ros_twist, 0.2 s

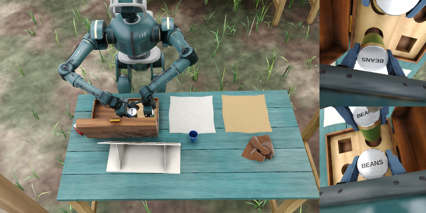R 496 -3 125, 0 65 -76, 100 0 0, 56. L 502 87 120, 0 1 -100, -100 1 0, 56. Base. Camera 1467 207 1558, -58 -3 -82, 1 100 -4

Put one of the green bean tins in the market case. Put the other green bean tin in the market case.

right_twist: {linear: {x: 0.007, y: 0.018, z: -0.093}, angular: {x: 0.00, y: 0.00, z: -0.05}}
right_gripper: {position: 0.048}
left_twist: {linear: {x: -0.006, y: -0.017, z: -0.088}, angular: {x: 0.00, y: 0.00, z: 0.00}}
left_gripper: {position: 0.048}
cmd_vel: {linear: {x: 0.000, y: 0.000}, angular: {z: 0.00}}
